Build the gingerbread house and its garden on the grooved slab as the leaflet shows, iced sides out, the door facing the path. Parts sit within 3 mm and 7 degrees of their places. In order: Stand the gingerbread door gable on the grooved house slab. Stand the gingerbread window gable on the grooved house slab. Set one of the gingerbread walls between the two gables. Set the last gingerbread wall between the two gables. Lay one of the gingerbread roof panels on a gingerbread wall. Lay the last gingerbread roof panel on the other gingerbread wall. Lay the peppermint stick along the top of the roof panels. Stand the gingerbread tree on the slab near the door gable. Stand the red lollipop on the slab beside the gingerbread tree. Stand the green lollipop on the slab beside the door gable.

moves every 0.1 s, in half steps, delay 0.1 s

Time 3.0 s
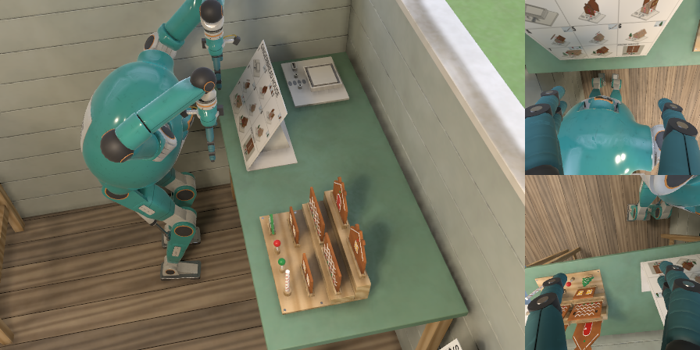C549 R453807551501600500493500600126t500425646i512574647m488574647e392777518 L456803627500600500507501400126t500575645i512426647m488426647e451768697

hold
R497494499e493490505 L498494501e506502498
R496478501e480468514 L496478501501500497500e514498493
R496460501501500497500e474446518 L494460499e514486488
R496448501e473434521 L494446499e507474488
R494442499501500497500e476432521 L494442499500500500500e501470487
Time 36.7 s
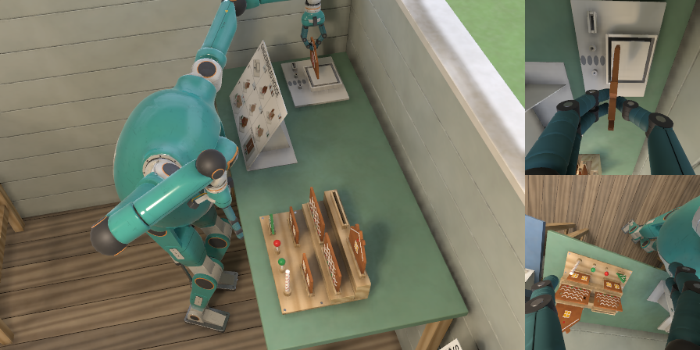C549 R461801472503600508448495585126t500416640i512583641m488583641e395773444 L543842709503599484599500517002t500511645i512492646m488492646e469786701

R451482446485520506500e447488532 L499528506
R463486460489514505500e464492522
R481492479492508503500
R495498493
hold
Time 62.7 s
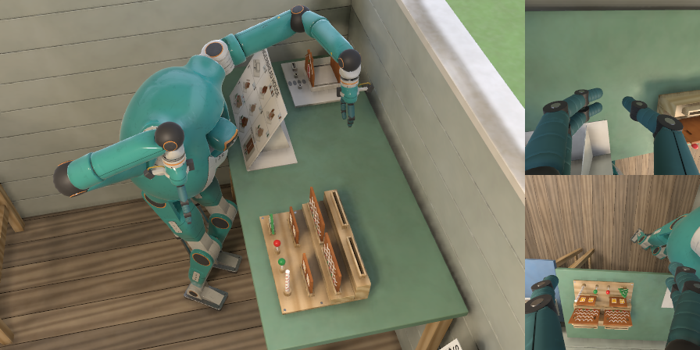C549 R436798488500600500472500596126t500416640i512583641m488583641e369772484 L566841599505599486513486402027t500523646i512478647m488478646e529787671

L473500414493464507500
L471498415493464507500
L468498418496464508500
L466498419496464508500e502488436
L466496422496464508500
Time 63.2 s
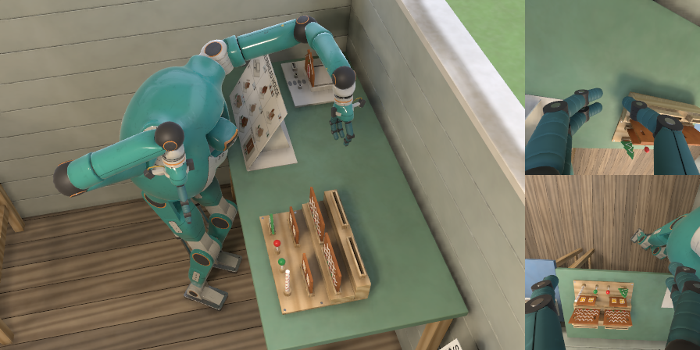C549 R436798489500600499472500596126t500416640i512583641m488583641e369772484 L557841575504599483546484413027t500523646i512478647m488478646e531786654

L464496426496464508500
L462500427496464508500
L461498429496462508500
L460498431498462508500
L459498433498464508500
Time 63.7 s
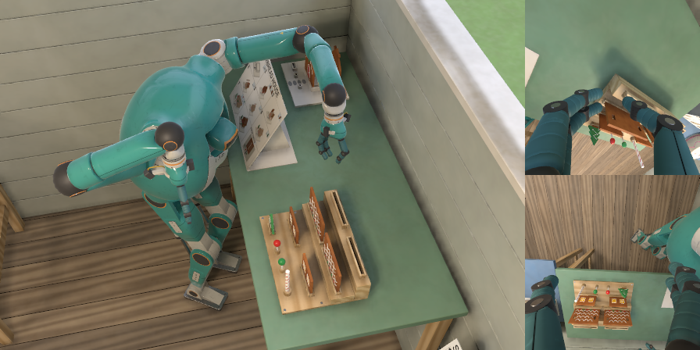C549 R437798489500600500472500596126t500416640i512583641m488583641e369771484 L547840555503598481574485435027t500523646i512478647m488478646e530784637

L459498436497464507500
L457498437497464507500
L455500441498464508500
L456502443498464508500
L456506446500464507500
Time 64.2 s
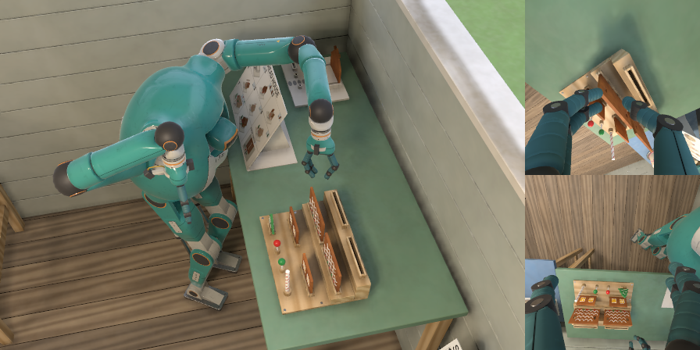C549 R436798489500600500472500596126t500416640i512583641m488583641e369771484 L535840538502598481593491464027t500523646i512478647m488478646e525783621

L456508450500464507500
L457508454500464507500
L459512458499464506500
L461514461499464506500
L466518468500464507500
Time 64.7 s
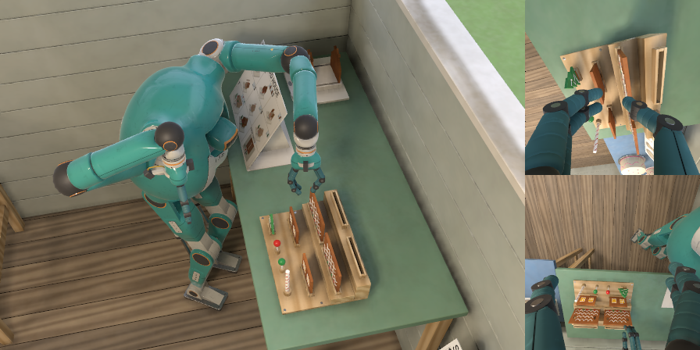C549 R436798489500600500472500596126t500416640i512583641m488583641e369771484 L523843525502598482600497498027t500523646i512478647m488478646e518783609

L469528473502466506500
L474552476499478503500
L479576480
L489576491500500500500
L495556496
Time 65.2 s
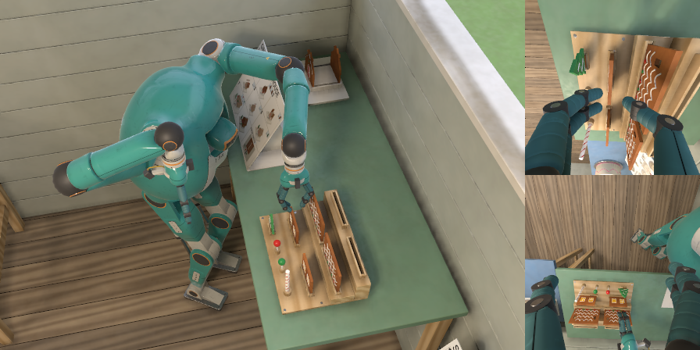C549 R436798488500600500472500596126t500416640i512583641m488583641e369771484 L516856518502599483598501518027t500523646i512478647m488478647e515789602

L499530498
hold
hold
hold
L502514499t500495500i500504500m500504500
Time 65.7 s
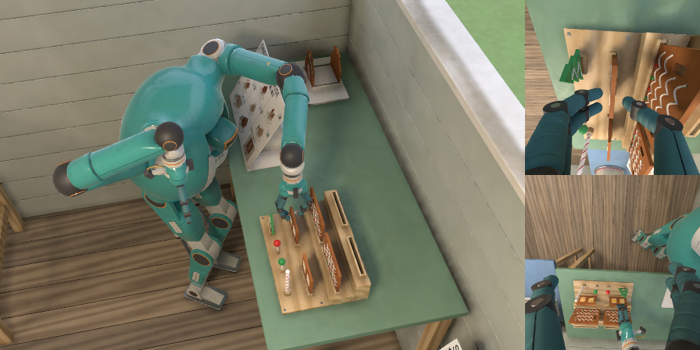C549 R436798489500600500472500596126t500416640i512583641m488583641e369771484 L515862518503599483598500518027t500523646i512478647m488478646e516791601

L501528497t500494500i500505500m500505500
L501534494t500494500i500505500
L501530494t500494500i500505500m500505500
L501520497t500494500i500505500m500505500
Lt500494500i500505500m500505500
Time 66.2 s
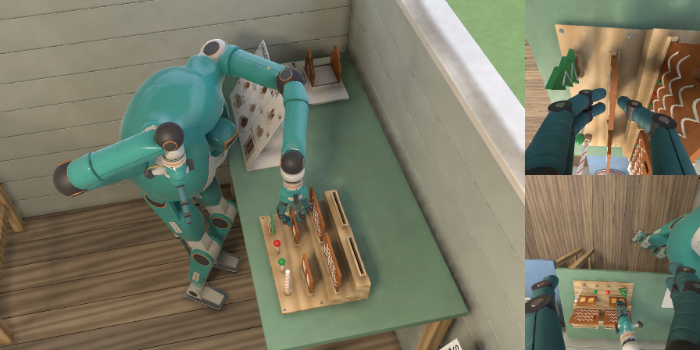C549 R436798488500600500472500596126t500416640i512583641m488583641e369771484 L515869517502599484598501518012t500514646i512485647m488484647e515796600

Lt500494500i500505500m500505500
Lt500494500i500505500m500505500
Lt500499500i500502500m500505500
Lt500494497i500504498m500504498
Lt500485492i500512495m500511495
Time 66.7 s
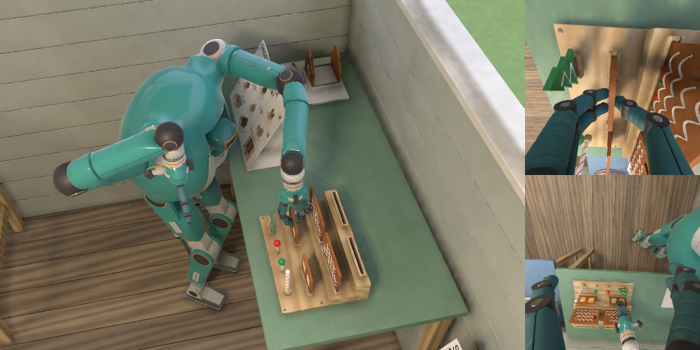C549 R436798489500600500472500596126t500416640i512583641m488583641e369771484 L515869517502599483598501518005t500511646i512488647m488489647e515796600

L500498500t500476486i500518491m500517491
L500486500t500475485i500519491m500518491
L500470500i500519491m500519491
L500462500t500476486
L499462503
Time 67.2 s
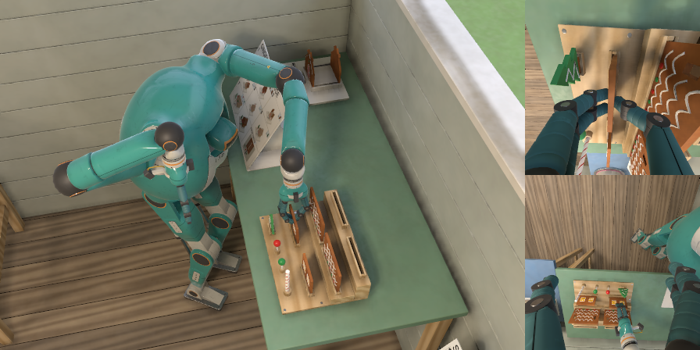C549 R436798489500600500472500596126t500416640i512583641m488583641e369771484 L515864517502599483598501518002t500508645i512489646m488489646e515793601

L495464513e503468515
L488466532
L481470561
L477476586
L478484602
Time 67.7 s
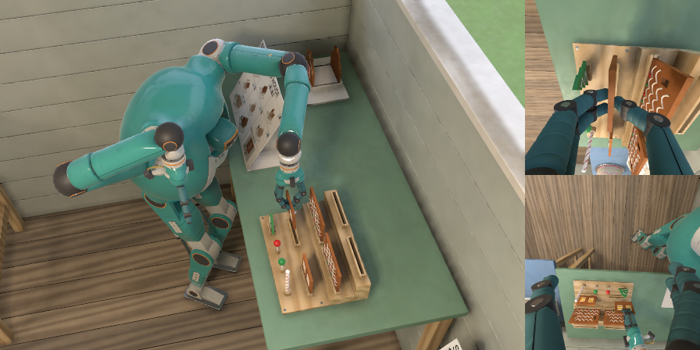C549 R436798488500600500472500596126t500416640i512583641m488583641e369772484 L512855530503598483598500518002t500508645i512489646m488489646e520782612

L486490607
L511492604501508502500
L538488598501516502500
L559486593501520502500
L565484589501520502500
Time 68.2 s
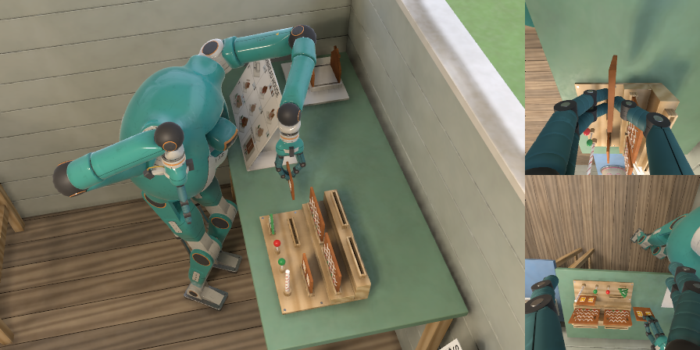C549 R436798488500600500472500596126t500416640i512583641m488583641e369772484 L518852557501598482600500508002t500508645i512489646m488489646e528778640

L565482589503520501500
L561478589503520501500
L553476592500522500500e491498593
L548474595500522500500
L545474598502522499500
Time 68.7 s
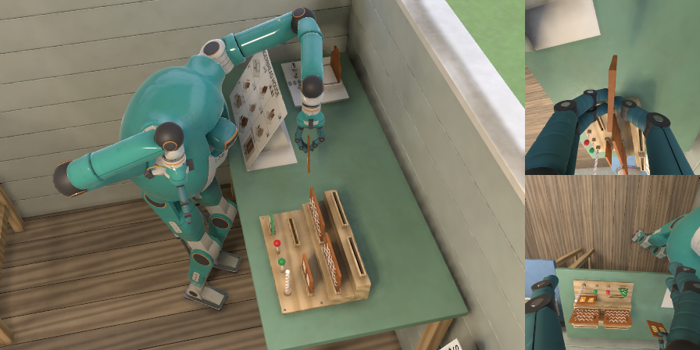C549 R436798489500600500472500596126t500416640i512583641m488583641e369771484 L534846582497598483599501488002t500508645i512489646m488489646e528779666

L541474598503522501500
L539474599500522500500
L540476601500524500500
L537478601500524500500
L536480602502524499500e466502560
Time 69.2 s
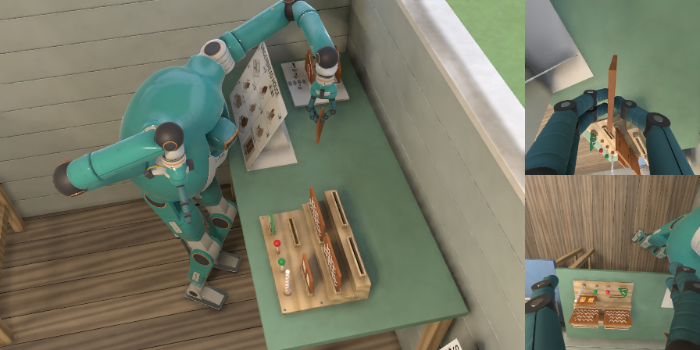C549 R436798489500600500472500596126t500416640i512583641m488583641e369771484 L545839610493598484594501467002t500508645i512489646m488489646e520782689

L536480602502524499500e462498558
L534480603500526500500
L530484603501526502500
L528484605502526499500
L525488607502526499500
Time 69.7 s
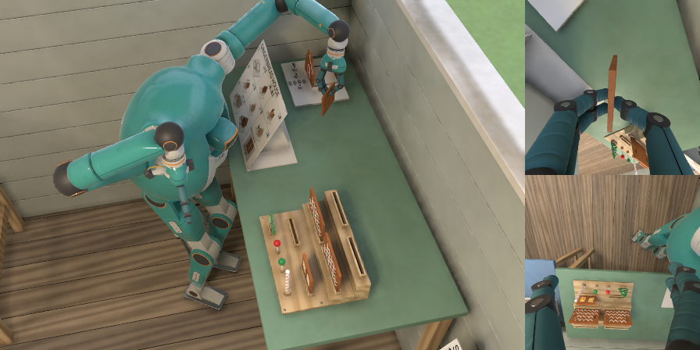C549 R437798489500600500472500596126t500416640i512583641m488583641e369772484 L554834638490598486584501446002t500508645i512489646m488489646e510783703

L522488606502528499500
L517488607502528499500
L514490609500528500500
L510492610500528500500t500477487
L505492610502530499500
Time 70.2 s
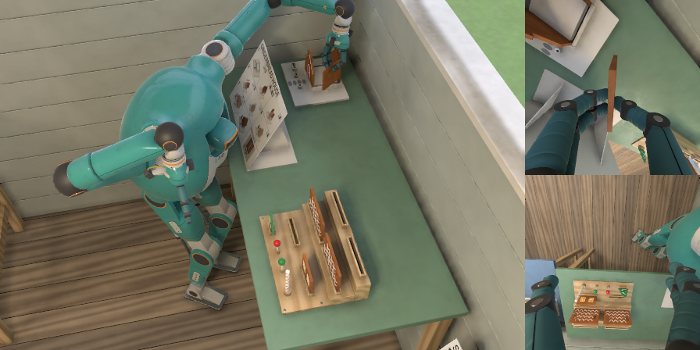C549 R436798489500600500472500596126t500416640i512583641m488583641e369772484 L558831668486598488567501426002t500508645i512489646m488489646e502784711

L501486608502530499500
L499480608502528499500
L495474605503528501500
L491470603503528501500
L486476604500526500500
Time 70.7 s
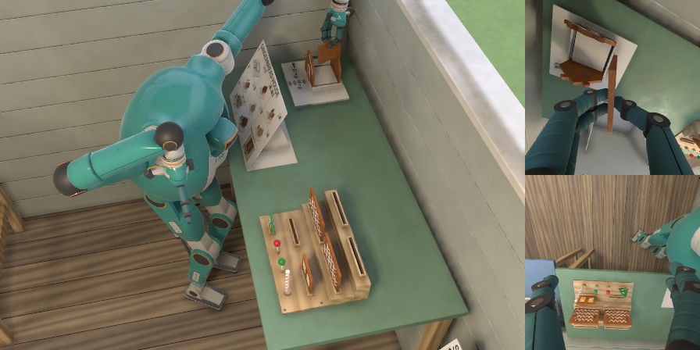C549 R436798489500600500472500596126t500416640i512583641m488583641e369772484 L557825698484598493545501411002t500508645i512489646m488489646e495785716

L483488606500526500500
L482512602502526499500
L484536593502526499500
L486560572503524501500
L491574550502518499500
